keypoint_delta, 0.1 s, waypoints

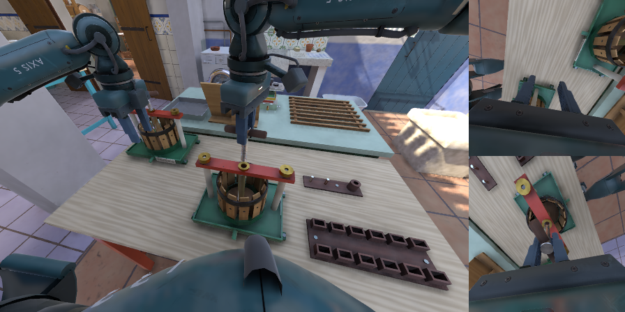R 24 204 288, 1 100 -1, -50 0 -87, 22. L -253 241 354, -2 100 -1, 15 1 99, 46. Base. Head 7 43. Camera 509, 0 68 73, 100 0 0

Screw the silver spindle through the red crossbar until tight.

R501507500488500482510500520 L500500500 B500500500 E502500
